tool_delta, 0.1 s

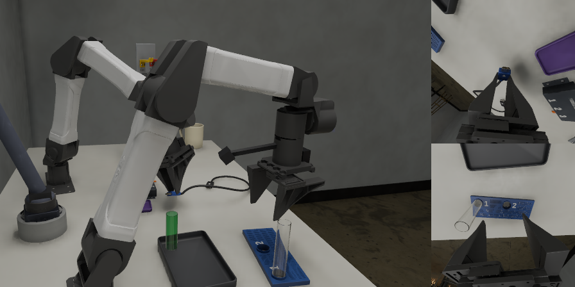R 112 312 656, 0 100 3, -48 -3 88, 75. L -94 376 865, 39 92 -2, -77 33 55, 20. Camera 432, 1 27 96, 100 -4 0

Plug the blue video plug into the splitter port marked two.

R500500500 L467524493492500522490
